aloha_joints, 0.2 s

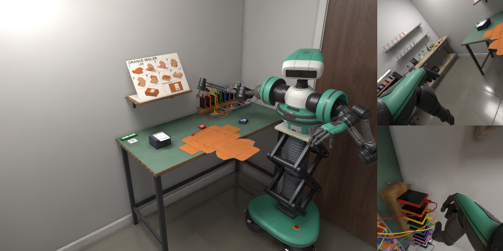R joints -18 67 51 84 -5 -111 8, 151 -785 1087, -82 -13 -55, 15 -99 1, 16, tips 17 25 106, 17 69 108, 7 43 74, -10 41 66, -21 39 60. L joints 7 48 44 132 85 -97 -6, 370 341 1129, 24 -13 -96, -84 46 -27, 96, tips 15 12 123, 21 -106 124, 4 -106 125, -13 -107 122, -28 -104 102. Torso joints 273. Base. Camera 1499 896 1763, -52 -75 -42, -81 58 -4
[0.129, 0.830, 0.776, 2.307, 1.482, -1.685, -0.111, 1.00, 0.015, 0.012, 0.123, 0.021, -0.106, 0.124, 0.004, -0.106, 0.125, -0.013, -0.107, 0.122, -0.028, -0.104, 0.102, -0.318, 1.173, 0.883, 1.461, -0.080, -1.931, 0.146, 0.16, 0.017, 0.025, 0.106, 0.017, 0.069, 0.108, 0.007, 0.043, 0.074, -0.010, 0.041, 0.066, -0.021, 0.039, 0.060, 0.273, 0.000, 0.000, 0.000]

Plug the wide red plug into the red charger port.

[0.130, 0.832, 0.773, 2.308, 1.481, -1.683, -0.109, 1.00, 0.015, 0.012, 0.123, 0.021, -0.106, 0.124, 0.004, -0.106, 0.125, -0.013, -0.107, 0.122, -0.028, -0.104, 0.102, -0.306, 1.137, 0.901, 1.550, -0.099, -1.989, 0.124, 0.16, 0.017, 0.025, 0.106, 0.017, 0.069, 0.108, 0.007, 0.043, 0.074, -0.010, 0.041, 0.066, -0.021, 0.039, 0.059, 0.273, 0.000, 0.000, 0.000]
